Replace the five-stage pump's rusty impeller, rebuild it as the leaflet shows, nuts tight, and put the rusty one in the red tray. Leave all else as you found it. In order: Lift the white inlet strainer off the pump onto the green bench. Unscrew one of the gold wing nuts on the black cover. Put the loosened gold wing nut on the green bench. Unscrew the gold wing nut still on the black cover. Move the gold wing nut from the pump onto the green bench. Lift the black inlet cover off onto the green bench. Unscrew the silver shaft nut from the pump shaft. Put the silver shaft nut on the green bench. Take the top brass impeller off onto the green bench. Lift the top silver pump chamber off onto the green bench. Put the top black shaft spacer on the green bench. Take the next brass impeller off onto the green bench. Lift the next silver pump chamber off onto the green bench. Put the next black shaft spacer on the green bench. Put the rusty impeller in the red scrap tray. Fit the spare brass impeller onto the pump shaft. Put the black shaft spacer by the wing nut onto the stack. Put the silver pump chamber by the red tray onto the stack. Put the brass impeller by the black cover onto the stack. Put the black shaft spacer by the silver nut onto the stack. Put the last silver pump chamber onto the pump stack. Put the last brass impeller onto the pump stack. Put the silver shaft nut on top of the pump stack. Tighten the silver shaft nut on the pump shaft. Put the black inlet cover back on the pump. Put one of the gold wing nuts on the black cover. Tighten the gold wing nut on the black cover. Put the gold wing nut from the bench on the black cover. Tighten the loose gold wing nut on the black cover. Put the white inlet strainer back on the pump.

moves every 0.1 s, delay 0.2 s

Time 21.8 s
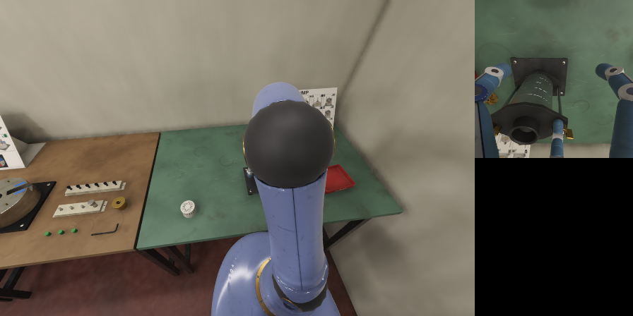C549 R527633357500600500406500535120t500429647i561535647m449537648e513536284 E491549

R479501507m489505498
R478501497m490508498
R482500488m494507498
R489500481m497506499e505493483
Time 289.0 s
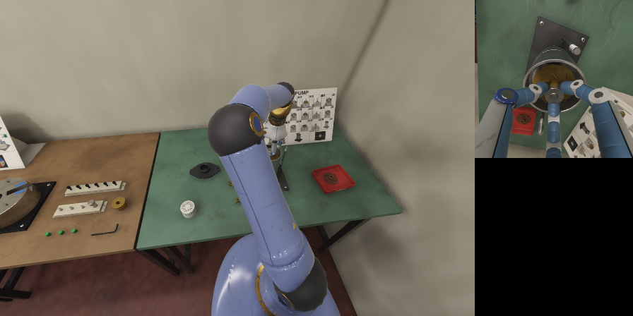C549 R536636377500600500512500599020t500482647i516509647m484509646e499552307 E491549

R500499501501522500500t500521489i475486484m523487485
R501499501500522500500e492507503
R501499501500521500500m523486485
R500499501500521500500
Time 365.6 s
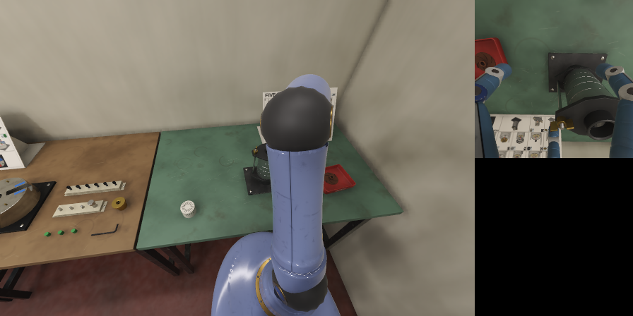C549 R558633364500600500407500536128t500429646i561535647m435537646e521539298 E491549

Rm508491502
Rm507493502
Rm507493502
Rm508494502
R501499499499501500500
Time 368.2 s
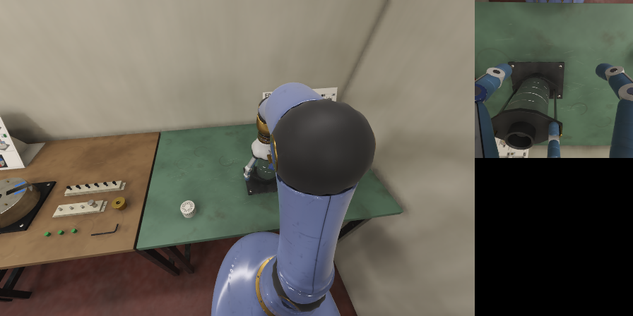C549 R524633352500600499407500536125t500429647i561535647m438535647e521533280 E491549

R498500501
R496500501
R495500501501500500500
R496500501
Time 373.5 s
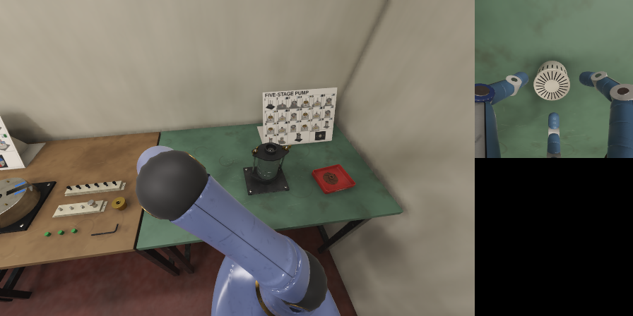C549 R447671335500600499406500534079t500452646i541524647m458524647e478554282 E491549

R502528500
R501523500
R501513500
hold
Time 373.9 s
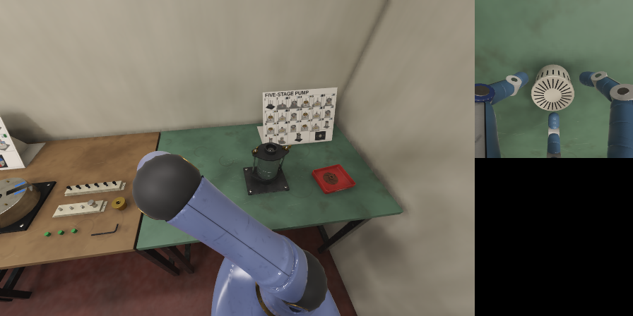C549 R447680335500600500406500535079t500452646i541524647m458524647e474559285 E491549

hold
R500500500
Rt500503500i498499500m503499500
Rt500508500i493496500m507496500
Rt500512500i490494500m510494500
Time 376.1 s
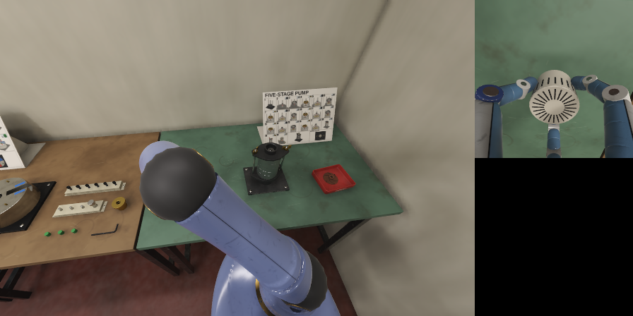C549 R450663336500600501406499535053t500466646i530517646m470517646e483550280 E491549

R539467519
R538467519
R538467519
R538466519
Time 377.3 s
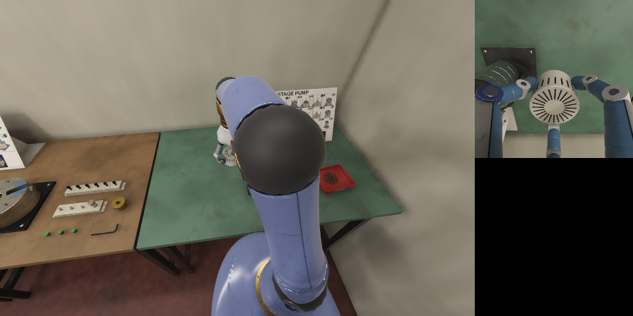C549 R500620360500600501406500535053t500466646i530517646m470517646e512536283 E491549

R548493524
R548497524
R546502523
R541506520e500511526
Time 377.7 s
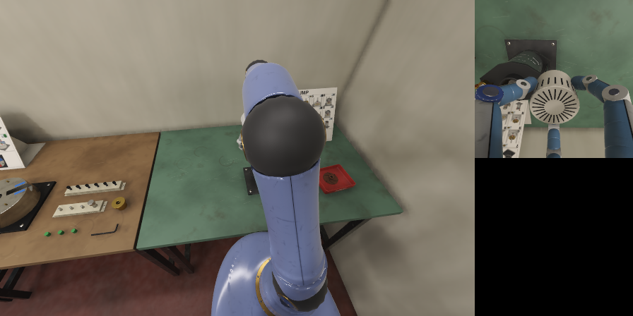C549 R517616368500600500406500535053t500466646i530517646m470517646e514537289 E491549

R529512513
R516516507
R506512503
hold
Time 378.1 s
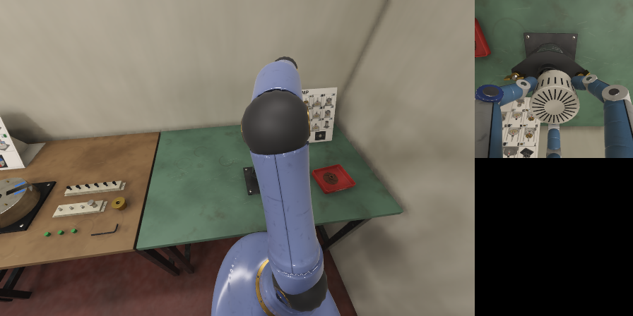C549 R534618376500600500406500535053t500466646i530517646m470517646e514541299 E491549

hold
hold
R500505499
R501510499
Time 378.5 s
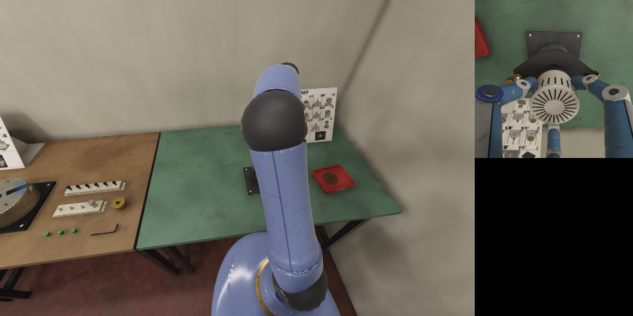C549 R536621377500600500406500535053t500466646i530517646m470517646e514542300 E491549

R501511500
R500510500
R500510500
R500510500
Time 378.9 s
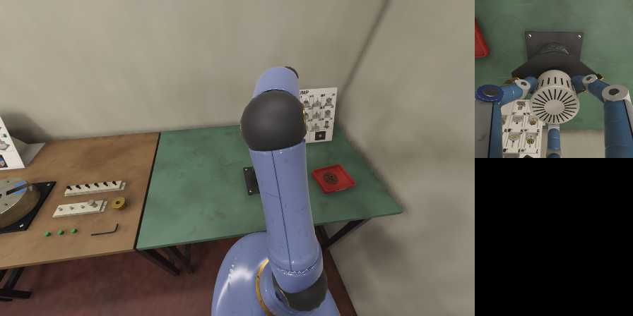C549 R536625377500600500406500535053t500466646i530517646m470517646e513543301 E491549

R500509500
R500507500
R500506500
R500505500
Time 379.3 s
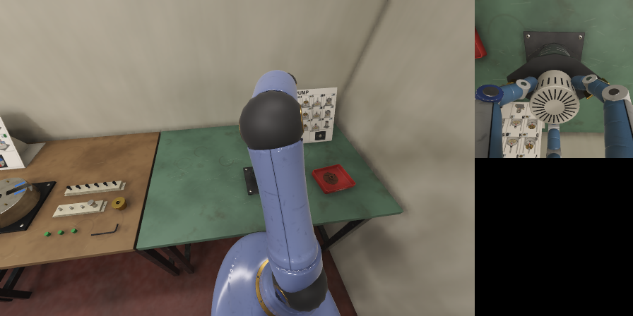C549 R536629377500600500406500535053t500466646i530517646m470517646e513543302 E491549

R500503500
hold
R500502500
hold
Rt500512497i484492495m516492495
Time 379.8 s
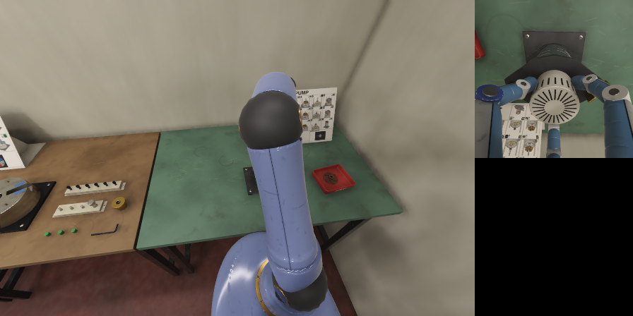C549 R536630377500600500406500535055t500465646i531518646m469518646e513543303 E491549

Rt500504499i494497499m506497499
R500501500t500499500i501500500m499500500
Rt500499500i501500500m499500500
Rt500498500i501501500m499501500
Rt500498500i502501500m499501500
R500498500t500494500i505503500m495503500
R500489500t500489500i509505500m491506500
R500477500m492505500
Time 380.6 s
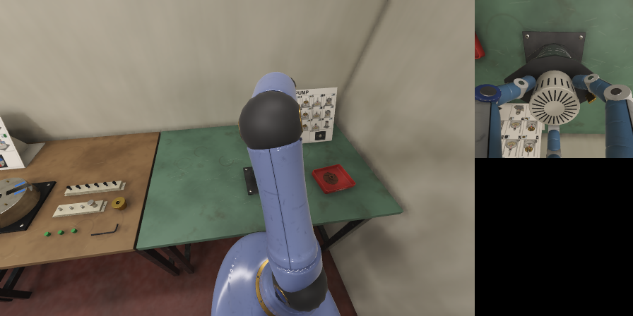C549 R536631377500600500406500535059t500463646i533519646m467519646e513543302 E491549

R500466498i505503500
R501461495t500498501e504493488
R502464485
R502471477
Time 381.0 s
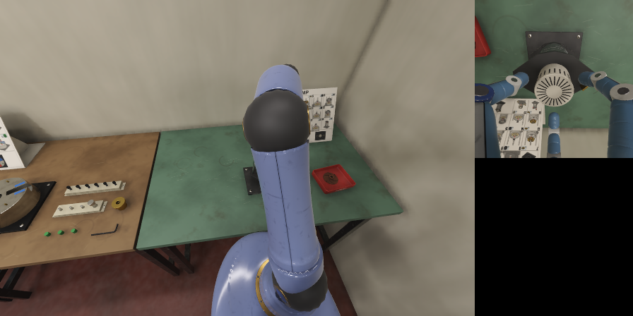C549 R536618376500600501407500536079t500452646i541523646m459524646e515541298 E491549

R503480475
R503488479
R501495488
hold
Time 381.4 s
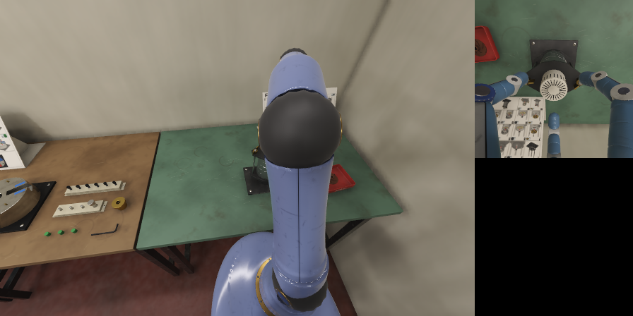C549 R537609368500600501407500536079t500452647i541523646m459524646e519536290 E491549

hold
hold
hold
hold
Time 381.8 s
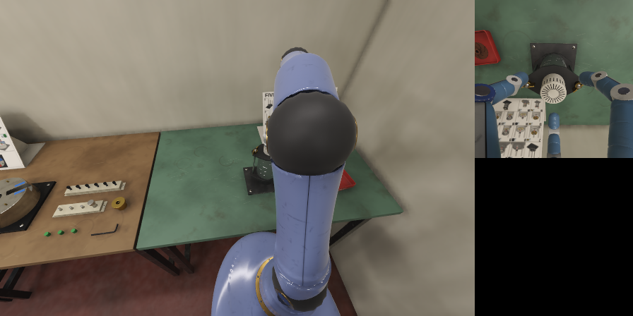C549 R537608366500600501407500536079t500452647i541523646m459524646e521535286 E491549

hold
hold
hold
hold
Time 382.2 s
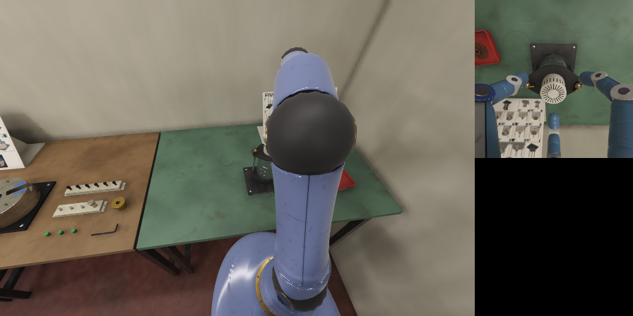C549 R537608366500600500407500536079t500452647i541523646m459524646e521535287 E491549

hold
hold
hold
hold
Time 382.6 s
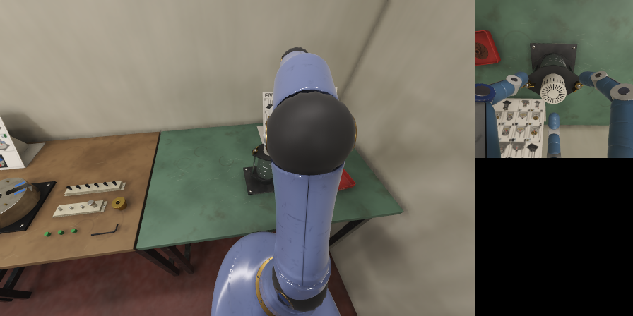C549 R537608366500600500407500536079t500452647i541523646m459524646e520535287 E491549

done
